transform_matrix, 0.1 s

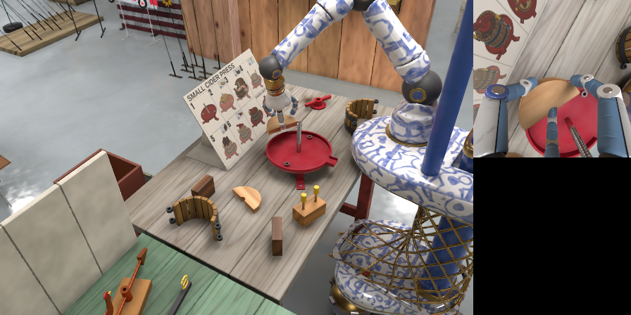R 445 189 130, 8 -34 -94, -99 -15 -3, 58, tips 0 -35 147, 36 21 147, -30 18 147. Base. Camera -268 1154 914, 55 -55 -62, -75 -66 -8
matrix: 0.128 -0.988 0.085 0.445 -0.928 -0.150 -0.342 0.189 0.351 -0.035 -0.936 0.130; gripper: 0.058; thumb: 0.000 -0.035 0.147; index: 0.036 0.021 0.147; middle: -0.030 0.018 0.147
base: 0.000 0.000 0.000

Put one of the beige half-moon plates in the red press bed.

matrix: 0.332 -0.941 0.071 0.432 -0.874 -0.335 -0.351 0.209 0.354 0.054 -0.934 0.128; gripper: 0.044; thumb: 0.000 -0.024 0.144; middle: -0.018 0.004 0.142
